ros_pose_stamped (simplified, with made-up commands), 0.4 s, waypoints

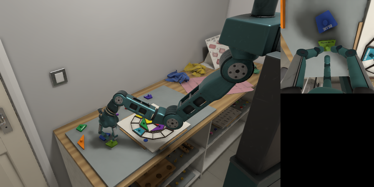R 417 405 68, 0 0 -100, -32 -95 0, 23, tips 0 -20 152, 17 10 153, -18 10 153. Base. Camera -357 595 785, 78 -37 -51, -45 -89 -4
pose: {position: {x: 0.4167, y: 0.4053, z: 0.0685}, orientation: {x: 0.987, y: -0.163, z: -0.002, w: 0.000}}
gripper: {position: 0.0232}
thumb: {thumb_x: 0.0000, thumb_y: -0.0195, thumb_z: 0.1521}
index: {index_x: 0.0172, index_y: 0.0099, index_z: 0.1527}
middle: {middle_x: -0.0176, middle_y: 0.0101, middle_z: 0.1529}
base: {forward: 0.0000, left: 0.0000, turn_left: 0.000}

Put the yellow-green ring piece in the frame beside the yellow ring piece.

pose: {position: {x: 0.4177, y: 0.4054, z: 0.0423}, orientation: {x: 0.987, y: -0.162, z: -0.002, w: 0.000}}
gripper: {position: 0.0086}
thumb: {thumb_x: 0.0000, thumb_y: -0.0118, thumb_z: 0.1529}
index: {index_x: 0.0100, index_y: 0.0057, index_z: 0.1529}
middle: {middle_x: -0.0104, middle_y: 0.0059, middle_z: 0.1530}
